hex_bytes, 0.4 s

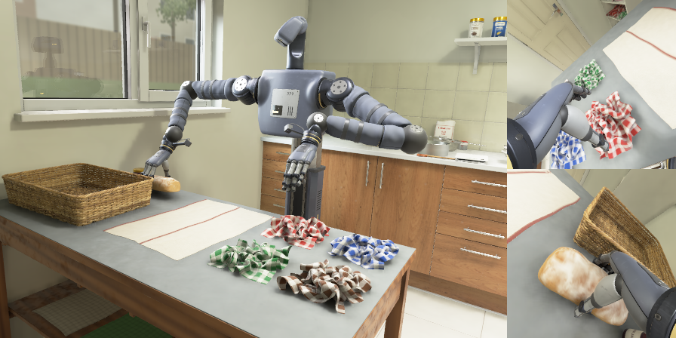R -385 405 1578, 0 100 0, -56 0 -83, 88, tips 16 -9 124, 21 94 126, 4 94 125, -13 93 121, -27 90 109. L 148 301 1221, 0 100 0, 57 0 82, 96, tips 15 12 123, 21 -106 124, 4 -106 125, -13 -107 122, -28 -104 102. Base. Camera 463, 1 21 98, 100 -4 0

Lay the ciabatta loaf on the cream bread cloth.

9B58527108008008003DE7EF7F3802800800800800800800800800800800800800800800800800800800000800800800800800800800800800800800800800800800800800800
